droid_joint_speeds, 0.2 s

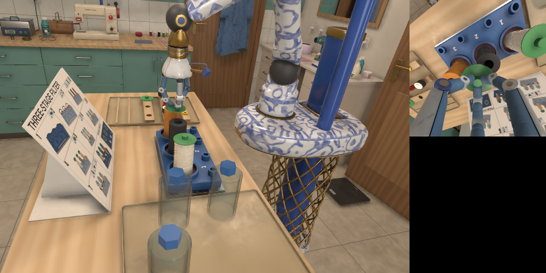R joints -46 24 -42 103 18 60 -35, 487 91 206, 0 -1 -100, 85 53 0, 13, tips 0 -15 146, 13 7 146, -12 7 146. Torso joints 591. Base. Camera 649 897 552, -28 -83 -49, -96 27 9

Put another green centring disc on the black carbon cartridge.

[-0.15, 0.08, 0.11, 0.03, 0.04, -0.11, 0.22, 1.00, 0.000, 0.000, 0.000, 0.000, 0.000, 0.000, 0.000, 0.000, 0.000, 0.000, 0.000, 0.000, 0.00]
